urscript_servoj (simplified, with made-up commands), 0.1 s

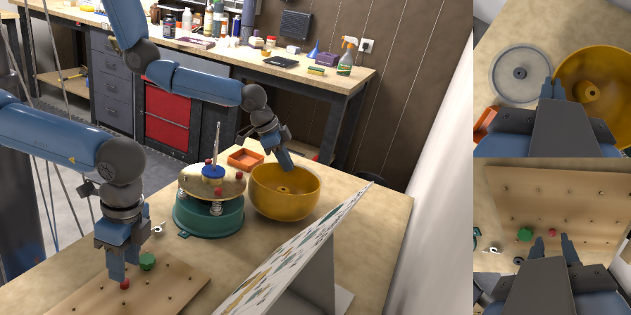R joints -12 17 71 0 -88 -1, 528 -121 63, 0 0 -100, 21 -98 0, 36. L joints 18 15 71 -6 -52 3, 623 408 92, 52 25 -82, 33 -94 -8, 6. Torso joints 845. Camera 904 -464 572, -40 79 -47, 85 51 12
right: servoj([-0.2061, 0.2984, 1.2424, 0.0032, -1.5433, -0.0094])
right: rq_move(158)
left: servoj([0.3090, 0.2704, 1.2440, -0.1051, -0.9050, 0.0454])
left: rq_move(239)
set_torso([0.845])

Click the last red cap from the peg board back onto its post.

right: servoj([-0.2058, 0.3032, 1.2149, 0.0033, -1.5209, -0.0010])
left: servoj([0.3108, 0.2688, 1.2481, -0.0978, -0.9062, 0.0426])
left: rq_move(255)
